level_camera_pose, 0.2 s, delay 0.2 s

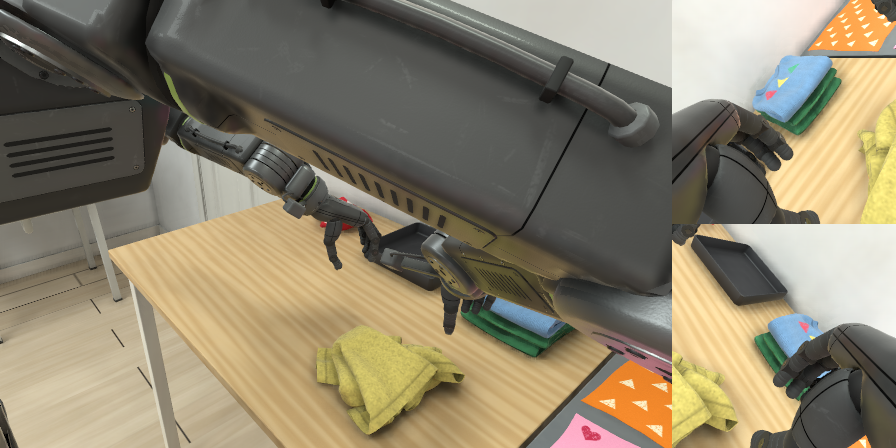R 155 377 528, -2 99 14, 44 -12 89, 36, tips 13 15 104, 18 64 105, 3 64 105, -11 64 102, -24 65 92. L 27 376 682, 14 99 -5, -95 12 -28, 42, tips 13 -12 104, 18 -67 105, 4 -67 105, -11 -67 102, -23 -69 92. Base. Camera 1311, 0 42 91, 100 1 0
R539594382498599514544488589036t500500500i500500500m500500500r500500500l500500500 L507594420514599495405512472042t500500500i500500500m500500500r500500500l500500500 B500500500

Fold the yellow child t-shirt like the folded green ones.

R540595383498599514544489589036 L508595421513599495405512472042r500501501
